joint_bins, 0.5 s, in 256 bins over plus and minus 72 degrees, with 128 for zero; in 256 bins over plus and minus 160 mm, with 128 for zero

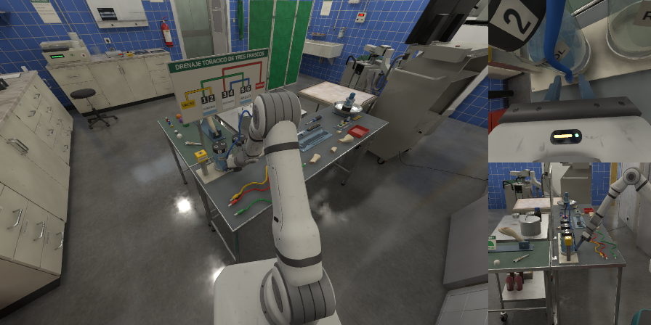R joints -4 40 111 93 29 -98, 654 144 46, 42 51 -75, 37 -85 -37, 33. Torso joints 505. Base. Camera 5 139 700, 72 -10 -69, -14 -99 0

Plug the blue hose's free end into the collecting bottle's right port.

128 128 128 128 128 128 0 128 128 128 128
